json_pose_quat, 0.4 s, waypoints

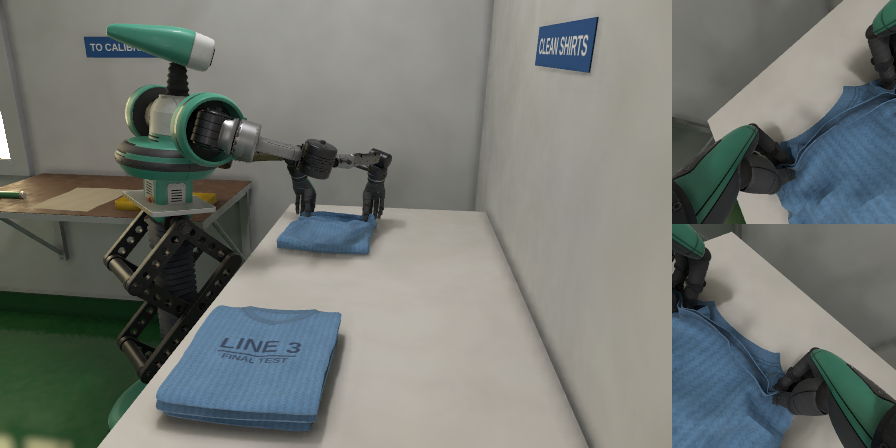R 589 -218 29, -33 -22 -92, 57 73 -38, 0, tips 16 39 126, 22 52 126, 4 50 126, -12 47 122, -28 49 109. L 451 -64 28, -24 -32 -92, -76 -53 38, 0, tips 17 -41 125, 21 -55 127, 6 -50 125, -12 -47 121, -28 -49 109. Base. Camera -531 -1499 589, 58 75 -32, 79 -61 0
{"right": {"position": [0.589, -0.218, 0.029], "rotation": [0.120, -0.331, -0.921, 0.163], "gripper": 0.000, "thumb": [0.016, 0.039, 0.126], "index": [0.022, 0.052, 0.126], "middle": [0.004, 0.050, 0.126], "ring": [-0.012, 0.047, 0.122], "little": [-0.028, 0.049, 0.109]}, "left": {"position": [0.451, -0.064, 0.028], "rotation": [0.199, 0.875, -0.441, -0.038], "gripper": 0.000, "thumb": [0.017, -0.041, 0.125], "index": [0.021, -0.055, 0.127], "middle": [0.006, -0.050, 0.125], "ring": [-0.012, -0.047, 0.121], "little": [-0.028, -0.049, 0.109]}, "base": [0.000, 0.000, 0.000]}

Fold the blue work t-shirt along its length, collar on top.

{"right": {"position": [0.581, -0.225, 0.028], "rotation": [0.121, -0.331, -0.921, 0.163], "thumb": [0.020, 0.080, 0.106], "index": [0.019, 0.030, 0.116], "middle": [0.005, 0.038, 0.120], "ring": [-0.012, 0.048, 0.122]}, "left": {"position": [0.442, -0.072, 0.028], "rotation": [0.199, 0.875, -0.440, -0.038], "thumb": [0.020, -0.077, 0.105], "index": [0.019, -0.030, 0.115], "middle": [0.004, -0.041, 0.120]}}
